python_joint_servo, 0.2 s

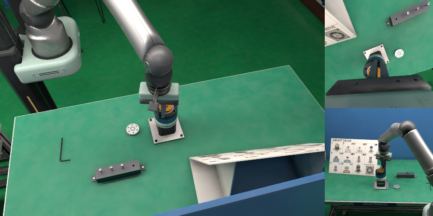R joints 41 40 -18 86 14 56 43, 389 -468 146, 0 0 -100, -96 29 0, 7. Torso joints 522. Camera 291 -962 827, 13 60 -79, 97 -23 -2
arm.servo_j([0.720, 0.697, -0.314, 1.506, 0.245, 0.977, 0.759])
arm.gripper.move(0.007)
torso.move(0.522)

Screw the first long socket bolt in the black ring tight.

arm.servo_j([0.644, 0.708, -0.430, 1.521, 0.334, 0.985, 1.165])
arm.gripper.move(0.000)
